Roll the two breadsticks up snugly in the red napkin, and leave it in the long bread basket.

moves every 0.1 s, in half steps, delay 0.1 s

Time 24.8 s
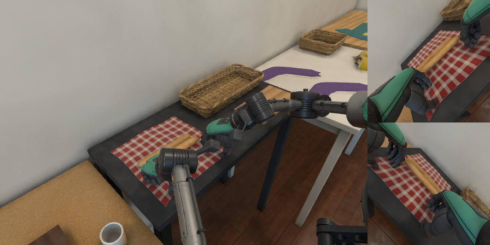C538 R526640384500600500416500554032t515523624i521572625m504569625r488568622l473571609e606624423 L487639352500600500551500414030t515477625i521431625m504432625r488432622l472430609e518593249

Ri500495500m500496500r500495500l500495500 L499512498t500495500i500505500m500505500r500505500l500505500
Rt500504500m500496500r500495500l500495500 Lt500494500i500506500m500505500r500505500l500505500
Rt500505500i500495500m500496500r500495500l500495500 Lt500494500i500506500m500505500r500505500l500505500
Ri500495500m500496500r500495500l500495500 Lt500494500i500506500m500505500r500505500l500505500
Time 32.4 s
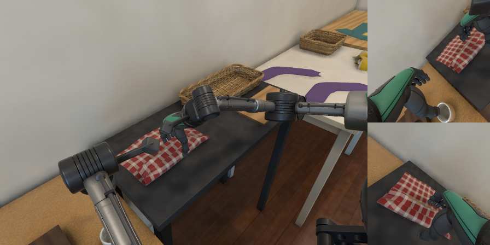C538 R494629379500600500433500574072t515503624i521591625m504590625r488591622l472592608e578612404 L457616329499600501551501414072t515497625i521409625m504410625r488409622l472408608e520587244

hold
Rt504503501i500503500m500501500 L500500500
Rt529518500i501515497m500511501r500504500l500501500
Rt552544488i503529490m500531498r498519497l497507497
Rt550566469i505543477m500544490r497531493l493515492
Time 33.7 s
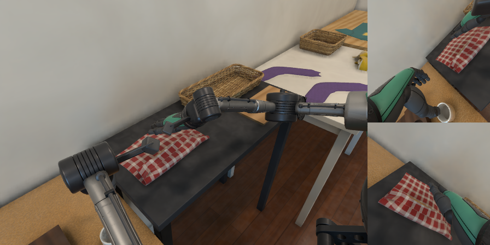C538 R494630377494600499431497572030t556604574i527644597m504654602r483645597l461621588e579615404 L457616329499600501551501414072t515497625i521409625m504410625r488409622l472408608e520587244

R495532459493488533500t500499500e532538516
R494534455494486534500
R494534455492486535500t500500501
R493532460493488533500
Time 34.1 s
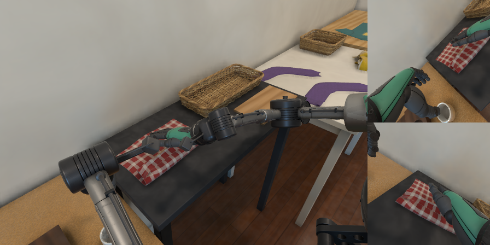C538 R492637368472596493427483566030t556604574i527644597m504654602r483645597l461621588e586623407 L457616329499600501551501414072t515497625i521409625m504410625r488409622l472408608e520587244

R495528465494490528500
R497526475497492520500
R499526487
R496528500499498503500
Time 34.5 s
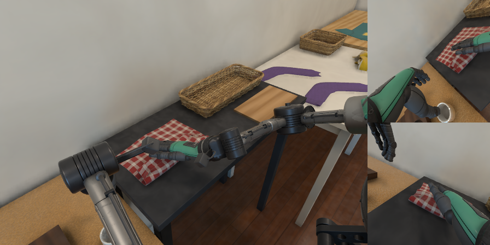C538 R490642363458590489426474563030t555604575i527644597m504654602r483645597l461621588e591629408 L457616329499600501551501414072t515497625i521409625m504410625r488409622l472408608e520587244

R489532511
R490526512
hold
R497516503l497499500
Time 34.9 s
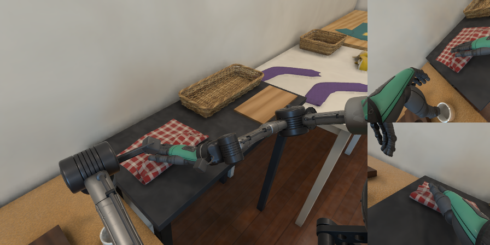C538 R489646364458590490426472562030t555604575i527644597m504654602r482645597l463624584e592630407 L458615329499600501551501414072t515497625i521409625m504410625r488409622l472408608e520587244

Rl496498501
R499510503l496496504
Rl495498500
R490514512492500497500l496496503
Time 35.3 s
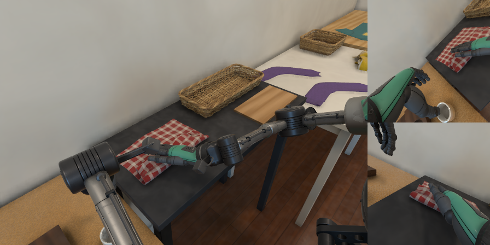C538 R489646364458590491426472562030t555604575i527644597m504654602r482645597l462624584e591630407 L458616329499600501551501414072t515497625i521409625m504410625r488409622l472408608e520587244

R478520526490500495500l495498499e500496506
R468522534e498494505
R465522537490500497500l495498499e497494503
R466514534l497498500
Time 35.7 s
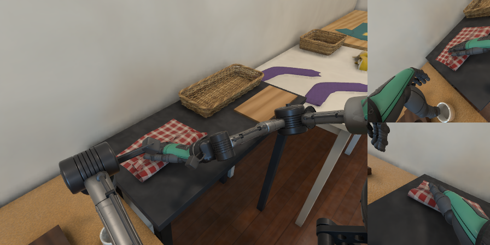C538 R483648370459590488426475562030t555604575i527644597m504654602r482645597l458623582e590628408 L457616329499600501551501414072t515497625i521409625m504410625r488409622l472408608e520587244

R470512533l499498501
R477502524l500499502
R488484513
R507468495l500500502
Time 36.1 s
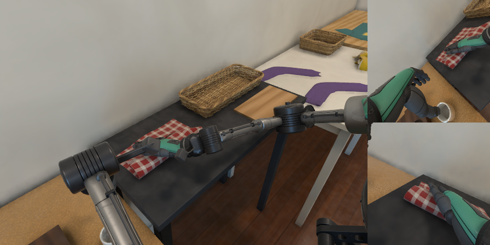C538 R478648375460591487426476562030t555604575i527644597m504654602r482645597l457622583e589627408 L457616329499600501551501414072t515497625i521409625m504410625r488409622l472408608e520587244

R526456477l501501501
R537462467l502500501
R538472464l502500501
R525488476e501496502
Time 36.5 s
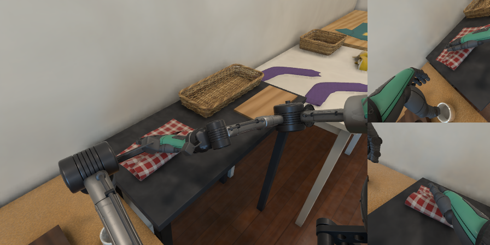C538 R484641369459590486426476563030t555604575i527644597m504654602r482645597l459623585e590627408 L457616329499600501551501414072t515497625i521409625m504410625r488409622l472408608e520587244

R511496489
R502498499
hold
hold
R501508497502502499500
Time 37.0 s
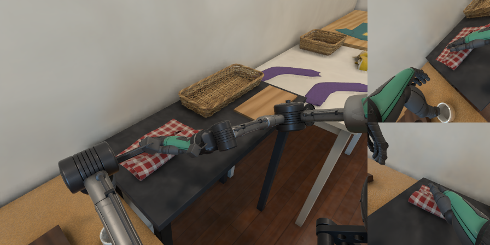C538 R486640368459590486426477563030t555604575i527644597m504654602r482645597l460623585e590626409 L457616329499600501551501414072t515497625i521409625m504410625r488409622l472408608e520587244

R501520497504506500500
R496528501504506500500
R488530509
R480526520
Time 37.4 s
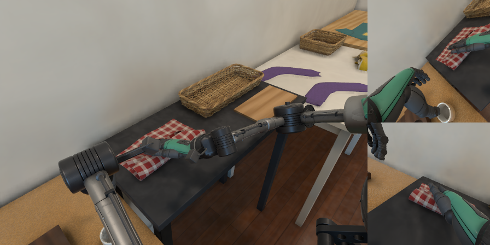C538 R485644368459591489428475565030t555604575i527644597m504654602r482645597l460623585e590628407 L457616329499600501551501414072t515497625i521409625m504410625r488409622l472408608e520587244

R473520530
R468518534l500498503
R466516534l500497503
R466512534l499497504
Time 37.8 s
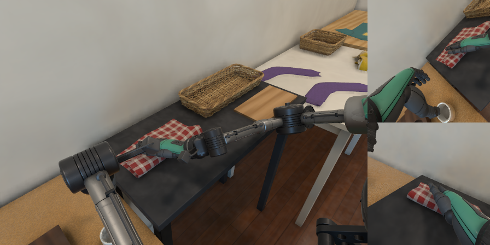C538 R479648374459591490428474564030t555604575i527644597m504654602r482645597l461625583e589627407 L457616329499600501551501414072t515497625i521409625m504410625r488409622l472408608e520587244

R466510534l499497503e491490499
R476498526e491486504
R490482512l499499501
R508464493l499499501
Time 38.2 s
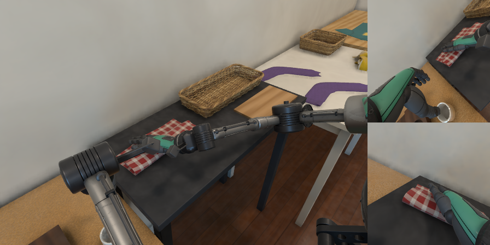C538 R474648380459591490428475564030t555604575i527644597m504654602r482645597l460622586e587625407 L457616329499600501551501414072t515497625i521409625m504410625r488409622l472408608e520587244

R524454474l500500499
R535462463l500501499
R537474462
R529488474
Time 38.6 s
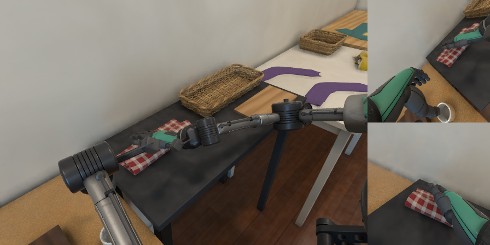C538 R479640374459590489428475565030t555604575i527644597m504654602r482645597l460623585e587624408 L457616329499600501551501414072t515497625i521409625m504410625r488409622l472408608e520587244

hold
hold
hold
R498512501500498500500
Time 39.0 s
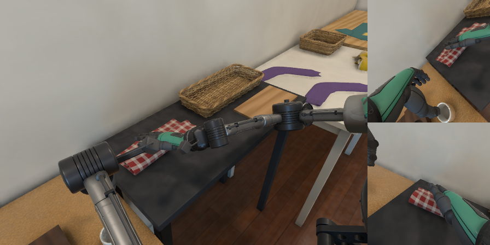C538 R481639372459590489428475565030t555604575i527644597m504654602r482645597l460623585e588625408 L457616329499600501551501414072t515497625i521409625m504410625r488409622l472408608e520587244

R496526506
R492536512
R485532516e505502502
R475526524
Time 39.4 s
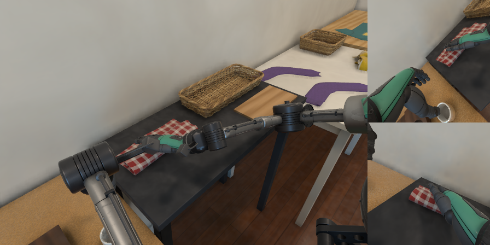C538 R480644374459590489428475564030t555604575i527644597m504654602r482645597l460624584e589626408 L457616329499600501551501414072t515497625i521409625m504410625r488409622l472408608e520587244

R469522531498500501500l500498502
R464522535l499498502
R462520536l499497504
R463518538496500500500l498497504
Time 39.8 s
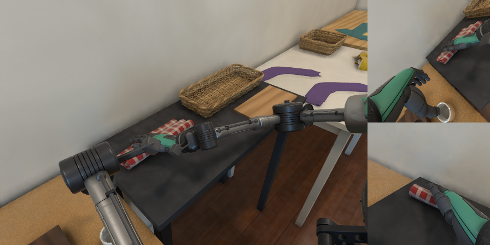C538 R473647380458590490427473563030t555604575i527644597m504654602r482645597l461626582e587625407 L457616329499600501551501414072t515497625i521409625m504410625r488409622l472408608e520587244

R466512534l498495505
R478496521l498494506
R494476507
R514460486e502488510
